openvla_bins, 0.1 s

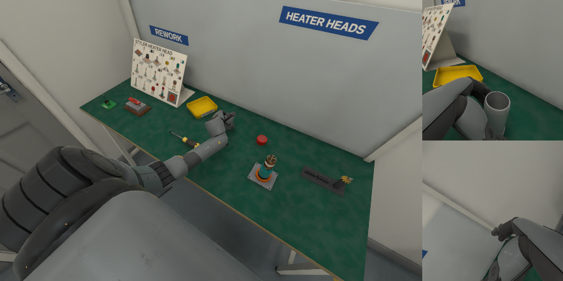R 508 87 284, -27 -62 73, 92 6 39, 96, tips 17 -13 122, 29 106 123, 6 107 125, -18 107 121. L 96 -105 934, 60 21 77, 45 71 -54, 67, tips 17 -5 124, 27 -88 125, 6 -88 125, -13 -40 67. Base. Head 35 52. Camera 715, 0 -61 -79

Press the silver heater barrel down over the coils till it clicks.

128 128 128 128 128 128 255 128 128 128 128 128 128 128 128 128 128 128 128 128 128 128 128 128 128 178 128 128 128 128 128 128 128 128 128 128 128 128 128 128 128 128 128
